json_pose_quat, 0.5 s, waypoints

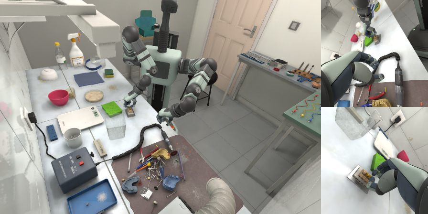R 403 -122 39, 0 -1 -100, 51 -86 1, 0, tips 14 29 91, 16 47 92, 5 36 62, -8 34 55. L 554 113 114, 0 -1 -100, 35 94 -1, 24, tips 12 -21 105, 20 -58 105, 5 -58 105, -8 -34 55. Base. Camera 1197 128 728, -78 -6 -62, -16 98 11
{"right": {"position": [0.403, -0.122, 0.039], "rotation": [0.004, 0.965, 0.262, 0.001], "gripper": 0.000, "thumb": [0.014, 0.029, 0.091], "index": [0.016, 0.047, 0.092], "middle": [0.005, 0.036, 0.062], "ring": [-0.008, 0.034, 0.055]}, "left": {"position": [0.554, 0.113, 0.114], "rotation": [0.000, -0.176, -0.984, 0.003], "gripper": 0.024, "thumb": [0.012, -0.021, 0.105], "index": [0.020, -0.058, 0.105], "middle": [0.005, -0.058, 0.105], "ring": [-0.008, -0.034, 0.055]}, "base": [0.000, 0.000, 0.000]}

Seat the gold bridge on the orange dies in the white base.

{"right": {"position": [0.402, -0.122, 0.028], "thumb": [0.014, 0.034, 0.091], "index": [0.016, 0.043, 0.092]}, "left": {"position": [0.553, 0.113, 0.115], "rotation": [0.000, -0.176, -0.984, 0.002]}}
